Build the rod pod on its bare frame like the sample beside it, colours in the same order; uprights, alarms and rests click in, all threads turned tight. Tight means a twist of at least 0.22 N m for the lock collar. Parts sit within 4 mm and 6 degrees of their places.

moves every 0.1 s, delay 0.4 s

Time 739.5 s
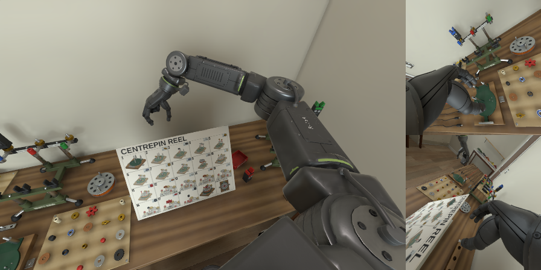C543 R463584358501600497404500472046t513510604i520569606m505569606r492534555l482533550e550550336 L364608261500600499563499423044t512489605i520433605m506432605r492466555l482467550e387557168 E470543

B502491505
hold
hold
hold
hold
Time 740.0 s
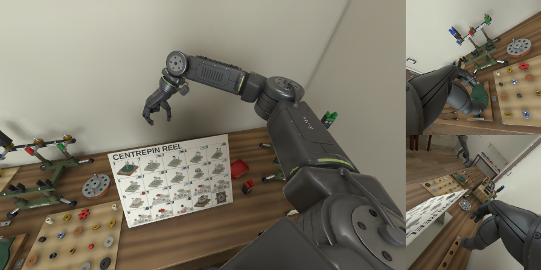C543 R463584358501600497404500472046t513510604i520569606m505569606r492534555l482533550e550550336 L364608261500600499563499423044t512489605i520433605m506432605r492466555l482467550e387557168 E470543

hold
hold
R512509504
R522520509
R536535515501501500500
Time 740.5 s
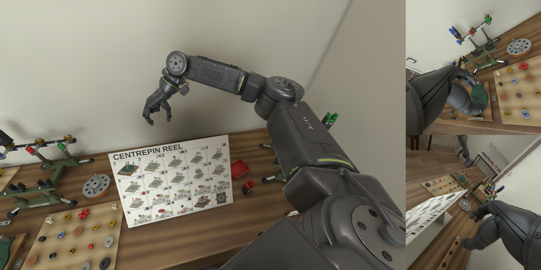C543 R463583358501600498404500472046t513510604i520569606m505569606r492534555l482533550e550550337 L364609261501600499563499423044t512489605i520433605m506432605r492466555l482467550e388557169 E470543

R546544519501502500500
R552550522
R554552523500502501500e534521491
R554552523e529519491
R553552523501502500500
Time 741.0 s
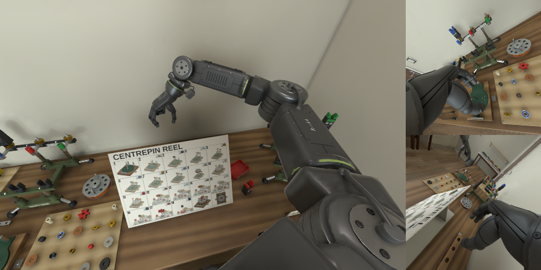C543 R468589361501600498404500472046t513510604i520569606m505569606r492534555l482533550e555553337 L364609261501600499563499422044t512489605i520433605m506432605r492466555l482467550e388557169 E470543

R553553523501502500500
R553553523
R553553522501502500500
R551552521
R542548517
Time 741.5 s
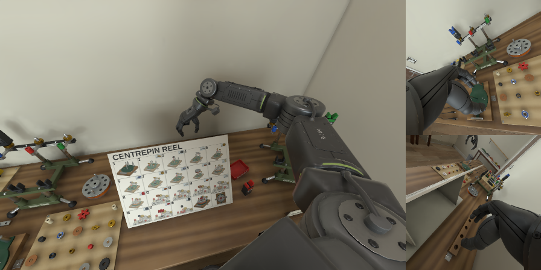C543 R489610370500600498403499474046t513510604i520569606m505569606r492534555l482533550e568562333 L364608261500600499563499423044t512489605i520433605m506432605r492466555l482467550e387557169 E470543

R531541513501501500500
R518527507
hold
hold
R501500499
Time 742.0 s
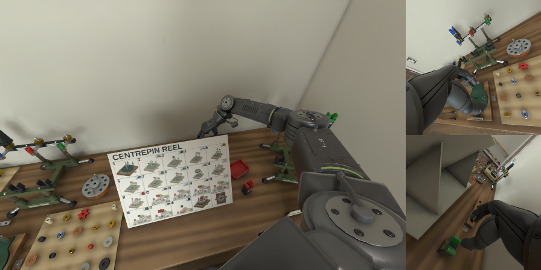C543 R509632380499600499403499477046t513510604i520569606m505569606r492534555l482533550e573571330 L364608261500600499563499423044t512489605i520433605m506432605r492466555l482467550e387557169 E470543

hold
hold
hold
hold
R499499499
hold
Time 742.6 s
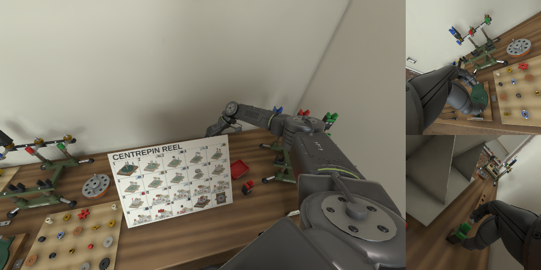C543 R514639382500600500403500477046t513510604i520569606m505569606r492534555l482533550e572574329 L364608261500600499563499423044t512489605i520433605m506432605r492466555l482467550e387557169 E470543

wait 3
R501514499e494503501
R501528499
R501535499
R500531499
R500520499
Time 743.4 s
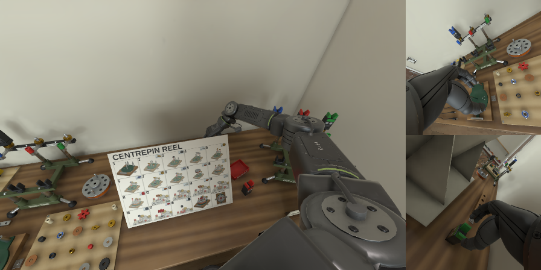C543 R513639382500600500403500477046t513510604i520569606m505569606r492534555l482533550e572574329 L364608261500600499563499423044t512489605i520433605m506432605r492466555l482467550e387557169 E470543

hold
hold
hold
hold
Rt500504500i500497500m500497500
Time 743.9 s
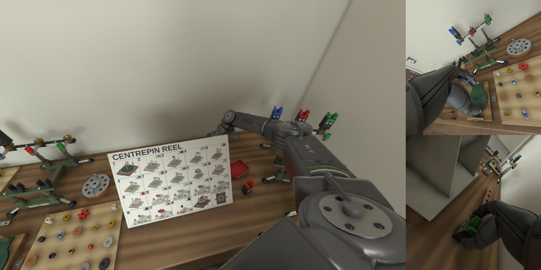C543 R513650382500600499403499477046t513510604i520569606m505569606r492534555l482533550e568579329 L364608261500600499563499423044t512489605i520433605m506432605r492466555l482467550e387557168 E470543

Rt500506500i500495500m500494500
Ri500495500
Rt500505500i500494500m500494500
Rt500504500i500494500m500494500
Rt500504500i500494500m500494500
Rt500501500i500499500m500499500
Rt500508499i499497499m500497498r500500499
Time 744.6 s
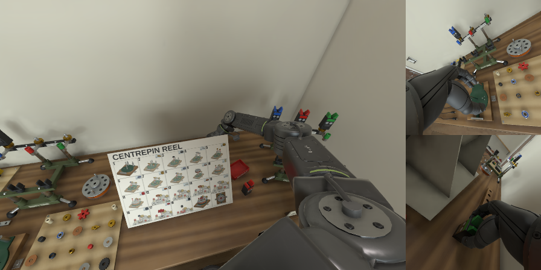C543 R513651382500600500403500477037t513515605i520564606m505564606r492534555l482533550e567579329 L364608261500600499563499423044t512489605i520433605m506432605r492466555l482467550e387557169 E470543

Rt501514497i499494498m500494497r500500497l500500498
Rt501518496i499492498m500492497
hold
Rt501517496i499491498m500491497r500500498l501500498
Rr500500498
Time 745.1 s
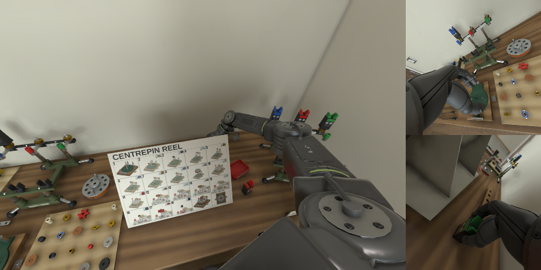C543 R513651382500600500403500477030t513516605i520560605m505560605r492534555l482533550e567579329 L364608261500600499563499423044t512489605i520433605m506432605r492466555l482467550e387557169 E470543

Rr500500498l501500498
R501499499
Rr500500498l500500498
hold
R500493499500501500500
R498481500500503500500t502517496r500501498l500501499
R493464501501506500500
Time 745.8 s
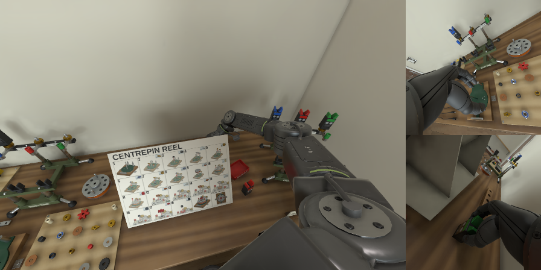C543 R513651382500600500403500477029t513517605i520559605m506559605r492534550l483533545e567579329 L364608261500600499563499423044t512489605i520433605m506432605r492466555l482467550e387557169 E470543

R488448501500510500500
R483438501500514500500e517469501
R479432501500518500500
R475433497500522500500m499492498r499501499l500501499
R472438491500528500500
R472450486500530500500
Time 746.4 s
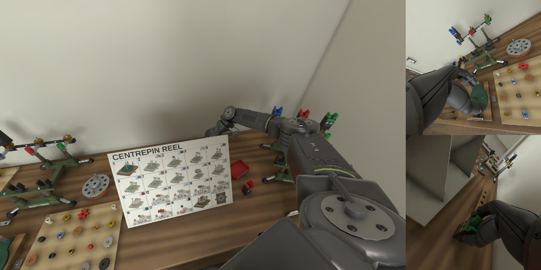C543 R512642382500600500401500483029t513517605i520559605m506559605r492535548l482534544e571575329 L364608261500600499563499423044t512489605i520433605m506432605r492466555l482467550e387557168 E470543

R474465484500528501500
R481479486500521501500
hold
R496496496499505501500
hold
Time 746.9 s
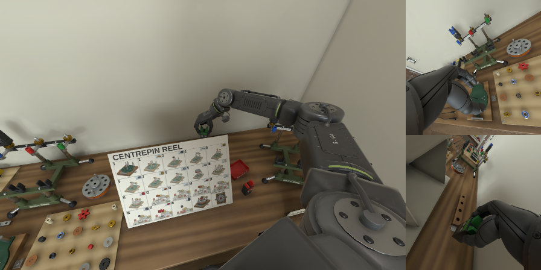C543 R501616381501600501401501516029t513517605i520559605m505559605r491536547l482535543e578562329 L364609261500600499563499423044t512489605i520433605m506432605r492466555l482467550e387557169 E470543

hold
hold
B501500503
B504500512
B509499526
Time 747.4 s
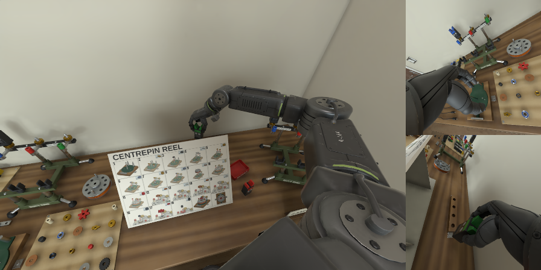C543 R496611377500600500406500533029t513517605i520559605m505559605r491536547l482535543e579560329 L364609261500600499563499423044t512489605i520433605m506432605r492466555l482467550e387557169 E470543

B514499540
B519499551
B522499561
B525499570
B526499576
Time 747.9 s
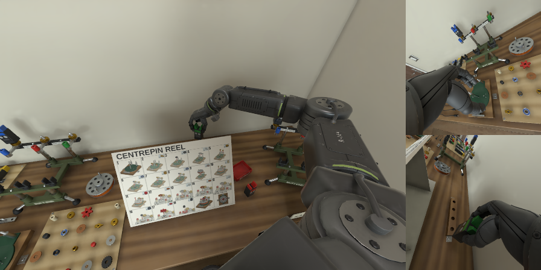C543 R496611378500600500406500533029t513517605i520559605m505559605r491536547l482535543e578560329 L364608262500600499563499423044t512489605i520433605m506432605r492466555l482467550e387557169 E470543

B528499579
B528500579
B527500577
B525499572
B523499566
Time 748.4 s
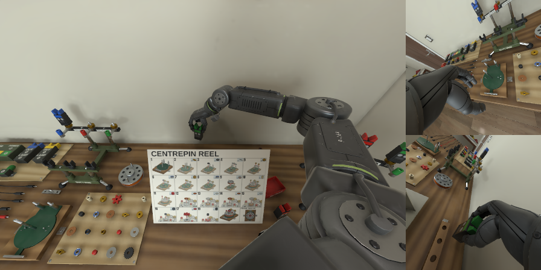C543 R496611377500600500406500533029t513517605i520559605m505559605r491536547l482535543e579560329 L364608261500600499563499423044t512489605i520433605m506432605r492466555l482467550e387557169 E470543

B520499556
Rt500518495r500501500 B516499545
B511499532
B507500519
hold
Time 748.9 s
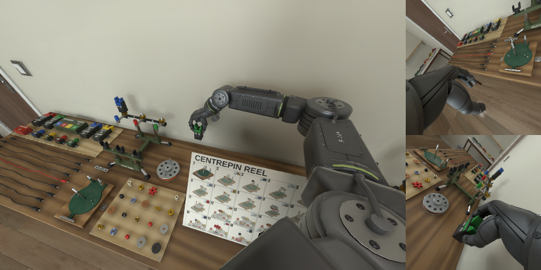C543 R496611377500600500406500533029t513517605i520559605m505559605r491536547l482535543e580560328 L364609261501600499563499422044t512489605i520433605m506432605r492466555l482467550e388557168 E470543

hold
hold
hold
Rt502517496m500491497
hold
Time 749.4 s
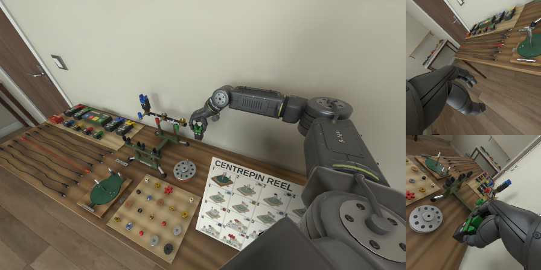C543 R497611377500600500406500533029t512518604i520559605m505559606r491536547l482535543e580560328 L364609261500600499563499422044t512489605i520433605m506432605r492466555l482467550e388557168 E470543

hold
hold
hold
R492491507500501500500
R483482517500502500500
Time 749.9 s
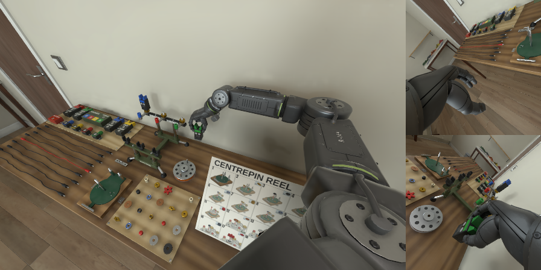C543 R496611377500600500406500533029t512518604i520559605m505559606r491536547l482535543e579560329 L364609261500600499563499423044t512489605i520433605m506432605r492466555l482467550e387557169 E470543

R470470529500503500500
R463463537501504500500
R458459541501505500500
R459462539501505500500
R467473531501504500500
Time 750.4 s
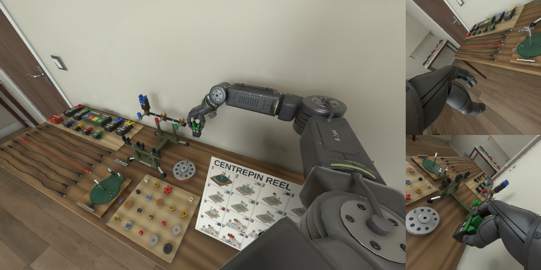C543 R493608381500600499406500535029t512518604i520559605m505559606r491536547l482535543e576559330 L364608262500600499563499423044t512489605i520433605m506432605r492466555l482467550e387557169 E470543

R478486521501503500500
R489496512
R496499505
hold
hold
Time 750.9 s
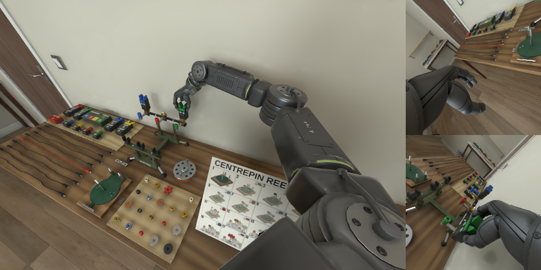C543 R478595396500600499408501540029t512518604i520559605m505559606r491536547l482535543e554555336 L364609261500600499563499423044t512489605i520433605m506432605r492466555l482467550e388557168 E470543

R501499499501500500500
hold
hold
R502500499
R502502500500501500500
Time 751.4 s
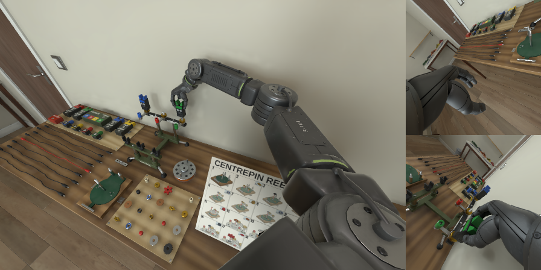C543 R475594398500600500409500541029t512518604i520559605m505559606r491536547l482535543e549555337 L364608261500600499563499423044t512489605i520433605m506432605r492466555l482467550e388557168 E470543

R502504500
R502505500501502500500e500498501
R501505499
R501505499
R501506499
R501507499
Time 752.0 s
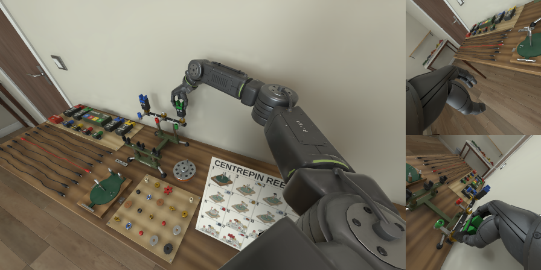C543 R475595398500600500409500542029t512518604i520559605m505559606r491536547l482535543e549555337 L364609261500600499563499423044t512489605i520433605m506432605r492466555l482467550e388557168 E470543

R501507499
R501507499
R501505499
hold
Rt503517496i499492498
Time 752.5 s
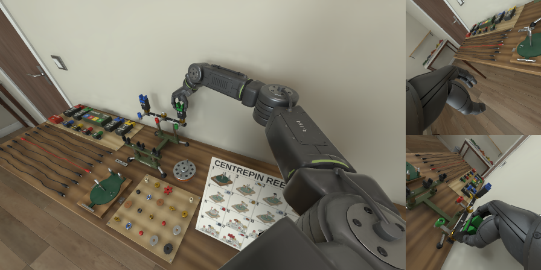C543 R476598399500600501410500543029t512518604i520559605m505559606r491536547l482535543e549555337 L364609261500600499563499423044t512489605i520433605m506432605r492466555l482467550e388557168 E470543

hold
hold
hold
hold
R502499499
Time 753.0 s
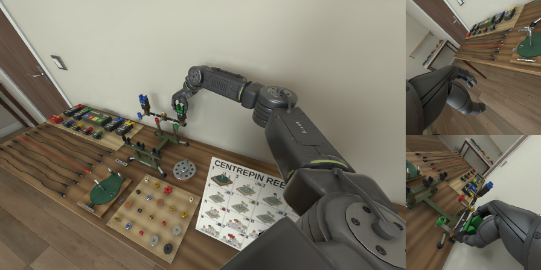C543 R475600399500600501410500543029t513518604i520559605m505559606r491536547l482535543e549556337 L364609261500600499563499423044t512489605i520433605m506432605r492466555l482467550e388557168 E470543

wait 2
R502499498500498501500t500518495
R502499498500496501500
hold
R501499499500498500500
hold
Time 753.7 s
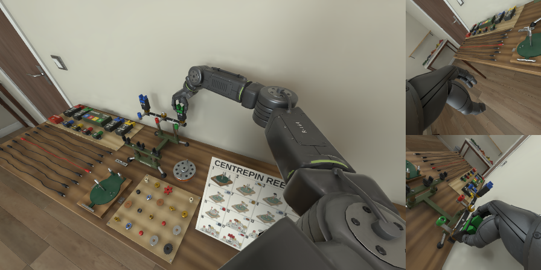C543 R476600399500600501410500543029t514517604i520559605m505559605r491536547l482535543e550556337 L364609261500600499563499423044t512489605i520433605m506432605r492466555l482467550e388557168 E470543

hold
hold
Rt500509499i500496500m500496499
R501499499500499500500t500500501i500499500m500499500
Rt500499500i500501500m500501500
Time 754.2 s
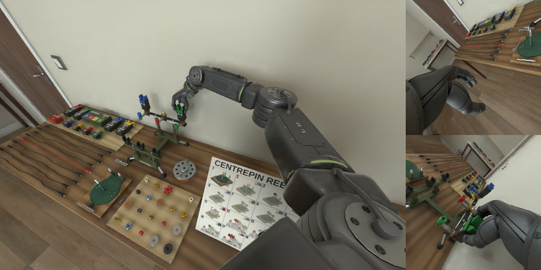C543 R476600398500600501408499539029t513518604i520559605m505559606r491536547l482535543e549557337 L364609261500600499563499423044t512489605i520433605m506432605r492466555l482467550e388557168 E470543

R501498499500500500500t500499500i500502500m500502500
R502491499t500499499i500503500m500502500
R502482499t500498500i500503500m500503500
R502471499t500494500i500507500m500508500r500498502l500499503
R501466498t500495500r500499503
R501473498m500504500r500498506l500498505
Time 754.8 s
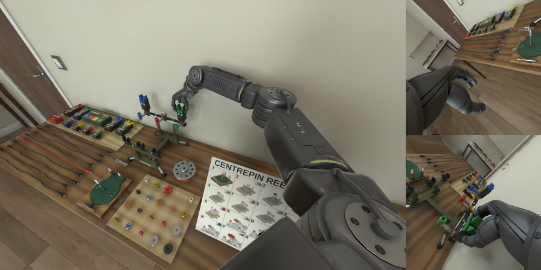C543 R476600399500600501408499539033t513515605i520561606m505561606r491536547l482535543e549557337 L364609261500600499563499423044t512489605i520433605m506432605r492466555l482467550e388557168 E470543

Rm500501499r500500504
Rr500500502l500500502
Rr500500502l501500501
Rl501500501
R501499499
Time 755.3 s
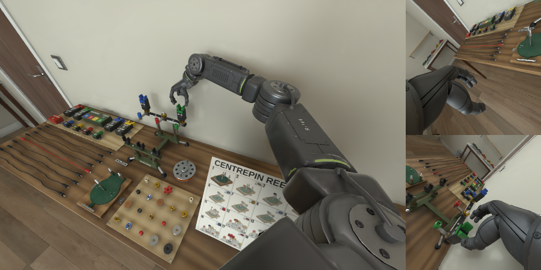C543 R476589398500600501408499539046t513510604i520568606m505569606r491534552l482533547e549553337 L364609261500600499563499423044t512489605i520433605m506432605r492466555l482467550e388557169 E470543

R507499494500501500500t500502500i500499500m500499500r500500502l500500501
R517499486500503500500t500508500i499496500m500497500r500500501
R531499475500506500500t500502500i500499500m500499500l500500501
R544499464500508500500t500508499i500496499m500496499r500500499l501500500e565496486
R553499456500510501500t500498500i500500499m500499500r500500501
R557500451499510501500
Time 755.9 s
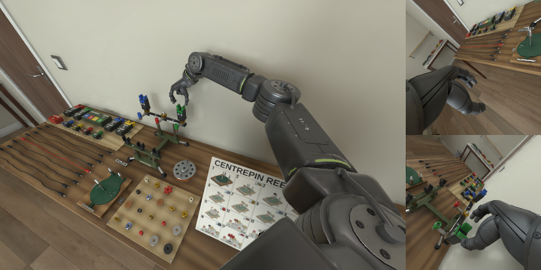C543 R476589398500600501408500539046t513510604i520569606m505569605r492534554l482533549e549552337 L364609261500600499563499423044t512489605i520433605m506432605r492466555l482467550e388557168 E470543

R553500454499510500500i500501501
R546500460499508500500
R533500471499506500500
R519500483
hold
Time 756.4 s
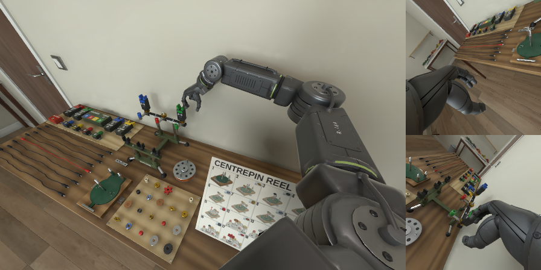C543 R492589385500600502413498549039t513514604i520566605m505566605r492534556l483533550e574551331 L364609261500600499563499423044t512489605i520433605m506432605r492466555l482467550e387557168 E470543

hold
hold
hold
B499500499
B495502493
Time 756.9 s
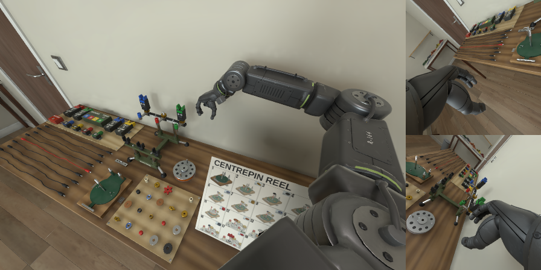C543 R505589374499600502417498556041t513513604i520566606m505566605r492534556l483533550e589552323 L364609262500600499563499423044t512489605i520433605m506432605r492466555l482467550e387557169 E470543

B488506482
B478510468
B469514454
B462518443
B456522434
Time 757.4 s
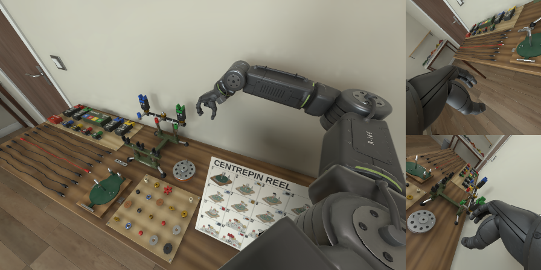C543 R505589374500600501417499556041t513513604i520566606m505566605r492534556l483533550e589552322 L364609261500600499563499423044t512489605i520433605m506432605r492466555l482467550e387557168 E470543

B452525427
B449526422
B448527421
B449526422
B451525425
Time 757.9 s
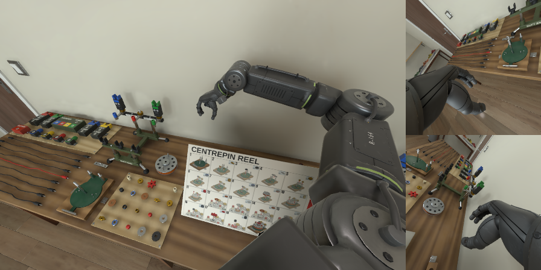C543 R505589373499600501417499556041t513513604i520566606m505566605r492534556l483533550e589552322 L364608261500600499563499423044t512489605i520433605m506432605r492466555l482467550e387557168 E470543

B455523430
B459520439
B466516449
B474512462
B484508475
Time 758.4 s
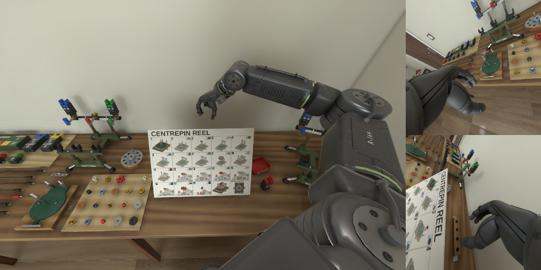C543 R505589374499600502417499556041t513513604i520566606m505566605r492534556l483533550e588552324 L364608262500600499563499423044t512489605i520433605m506432605r492466555l482467550e387557169 E470543

B493504488
R500501502
hold
hold
hold
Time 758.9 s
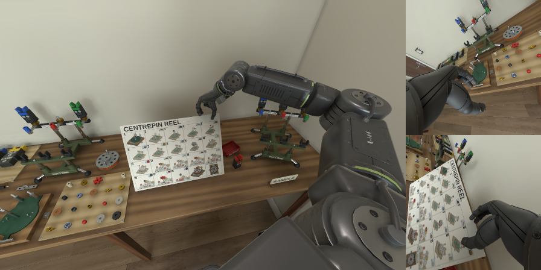C543 R505588374499600502417499556041t513512604i520566606m505566605r492534556l483533550e588552325 L364608262500600499563499423044t512489605i520433605m506432605r492466555l482467550e386557170 E470543

hold
hold
hold
hold
R518500497500506500500
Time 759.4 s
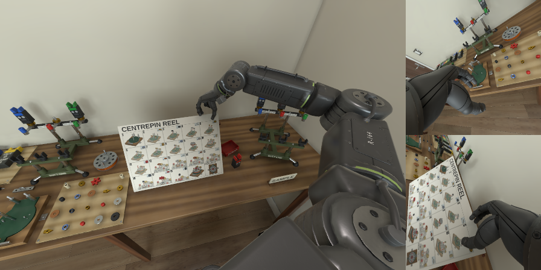C543 R505589374500600501417499556041t513513604i520566606m505566605r492534556l483533550e589552322 L364609261500600499563499422044t512489605i520433605m506432605r492466555l482467550e387557168 E470543

R537500492500513500500
R560504488499520500500
R572512486499524500500
R573529486499525500500
R565547488499523500500
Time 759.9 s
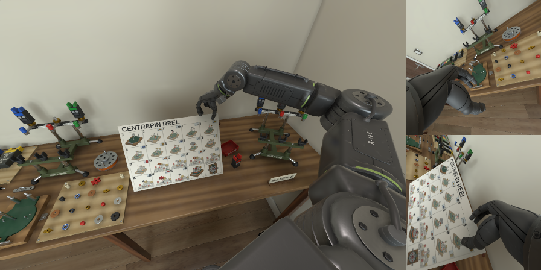C543 R506589374500600501418499557041t513513604i520566606m505566605r492534556l483533550e590552322 L364609261500600499563499423044t512489605i520433605m506432605r492466555l482467550e387557169 E470543

R551564490499518500500
R538574493499513499500
R525581494500508499500
R516582496500505499500
R509575496500503500500
